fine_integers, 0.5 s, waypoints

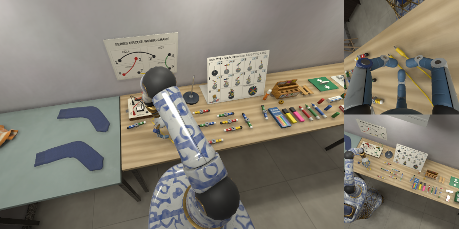R 430 35 43, -46 -32 -83, 69 46 -56, 20, tips 0 -18 133, 16 9 133, -15 9 132. Base. Head -14 53. Camera 12 133 812, 58 -15 -80, -24 -97 0
43029,3486,4295,-13067,-24415,7533,1979,0,-1794,13263,1556,936,13259,-1521,882,13213,0,0,0,-2452,9245

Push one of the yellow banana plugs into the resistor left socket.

40667,2625,1050,-12955,-24421,7566,2011,0,-1791,13263,1651,967,13237,-1511,881,13219,-1,7,-1,-2462,9216
